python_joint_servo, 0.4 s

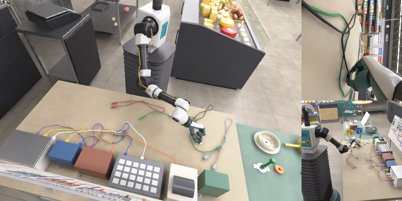R joints 25 31 75 52 -48 -87, 617 -448 13, 59 -39 -71, 56 83 0, 6, tips 15 32 125, 15 62 126, 6 43 73, -10 40 66, -21 39 59. Torso joints 328. Base. Camera 559 -1043 910, -30 59 -75, 85 52 7
arm.servo_j([0.431, 0.536, 1.316, 0.901, -0.829, -1.518])
arm.gripper.move(0.006)
arm.move_thumb(0.015, 0.032, 0.125)
arm.move_index(0.015, 0.062, 0.126)
arm.move_middle(0.006, 0.043, 0.073)
arm.move_ring(-0.010, 0.040, 0.066)
arm.move_little(-0.021, 0.039, 0.059)
torso.move(0.328)
base.move(0.000, 0.000, 0.000)

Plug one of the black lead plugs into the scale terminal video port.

arm.servo_j([0.430, 0.542, 1.334, 0.892, -0.845, -1.497])
arm.gripper.move(0.000)
arm.move_thumb(0.017, 0.051, 0.119)
arm.move_index(0.018, 0.044, 0.119)
arm.move_middle(0.006, 0.044, 0.069)
arm.move_ring(-0.010, 0.040, 0.060)
arm.move_little(-0.021, 0.040, 0.055)
